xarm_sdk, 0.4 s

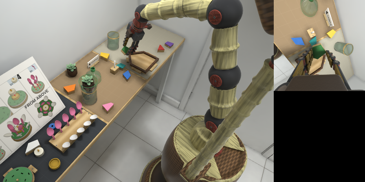R 673 -20 154, 32 -2 -95, 94 -13 32, 50. Camera -65 672 950, 44 -49 -76, -66 -75 10
arm.set_servo_cartesian([672.9, -19.8, 153.9, 161.2, -1.5, 82.8])
arm.set_gripper_position(323)

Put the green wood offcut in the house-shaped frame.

arm.set_servo_cartesian([688.6, -72.4, 147.5, 171.4, 1.3, 63.7])
arm.set_gripper_position(268)
